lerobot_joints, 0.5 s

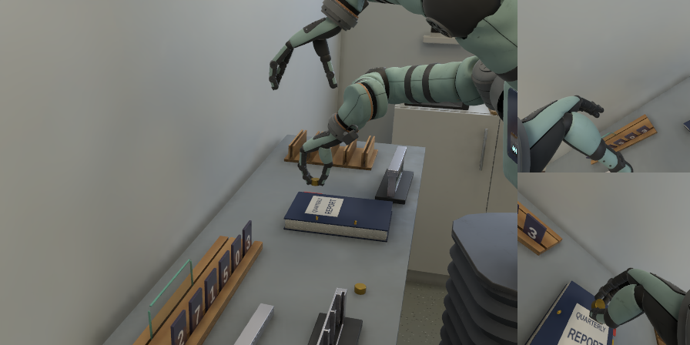R joints 63 59 -54 131 96 -136 151, 447 -198 102, -2 0 -100, 89 -45 -1, 13, tips 13 25 104, 19 50 105, 4 51 105. L joints 131 38 -84 92 120 -100 114, 483 -40 343, 0 0 -100, -100 0 0, 81, tips 13 10 103, 18 -89 104, 3 -90 105. Torso joints 239. Base. Camera 535 1004 571, 2 -93 -35, -100 -3 1
{"right_j1.pos": 63.2, "right_j2.pos": 59.4, "right_j3.pos": -53.9, "right_j4.pos": 131.0, "right_j5.pos": 96.0, "right_j6.pos": -136.4, "right_j7.pos": 151.1, "right_grip.pos": 16, "right_thumb_x.pos": 12.7, "right_thumb_y.pos": 25.1, "right_thumb_z.pos": 104.3, "right_index_x.pos": 18.6, "right_index_y.pos": 49.7, "right_index_z.pos": 105.3, "right_middle_x.pos": 3.8, "right_middle_y.pos": 50.8, "right_middle_z.pos": 105.4, "left_j1.pos": 131.2, "left_j2.pos": 38.3, "left_j3.pos": -84.2, "left_j4.pos": 92.4, "left_j5.pos": 120.4, "left_j6.pos": -99.8, "left_j7.pos": 113.8, "left_grip.pos": 100, "left_thumb_x.pos": 12.7, "left_thumb_y.pos": 10.3, "left_thumb_z.pos": 103.3, "left_index_x.pos": 17.8, "left_index_y.pos": -89.1, "left_index_z.pos": 104.3, "left_middle_x.pos": 3.4, "left_middle_y.pos": -89.5, "left_middle_z.pos": 105.2, "t1.pos": 238.8, "forward.pos": 0.0, "left.pos": 0.0, "turn_left.pos": 0.0}

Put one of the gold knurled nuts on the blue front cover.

{"right_j1.pos": 57.7, "right_j2.pos": 50.9, "right_j3.pos": -56.2, "right_j4.pos": 129.5, "right_j5.pos": 83.2, "right_j6.pos": -134.4, "right_j7.pos": 145.2, "right_grip.pos": 0, "right_thumb_x.pos": 14.8, "right_thumb_y.pos": 37.1, "right_thumb_z.pos": 101.3, "right_index_x.pos": 17.7, "right_index_y.pos": 42.1, "right_index_z.pos": 102.6, "right_middle_x.pos": 4.0, "right_middle_y.pos": 45.8, "right_middle_z.pos": 103.5, "left_j1.pos": 131.2, "left_j2.pos": 38.4, "left_j3.pos": -84.2, "left_j4.pos": 92.5, "left_j5.pos": 120.4, "left_j6.pos": -99.8, "left_j7.pos": 113.8, "left_grip.pos": 100, "left_thumb_x.pos": 12.7, "left_thumb_y.pos": 10.3, "left_thumb_z.pos": 103.3, "left_index_x.pos": 17.8, "left_index_y.pos": -89.1, "left_index_z.pos": 104.3, "left_middle_x.pos": 3.4, "left_middle_y.pos": -89.5, "left_middle_z.pos": 105.2, "t1.pos": 238.8, "forward.pos": 0.2, "left.pos": 0.0, "turn_left.pos": 0.0}
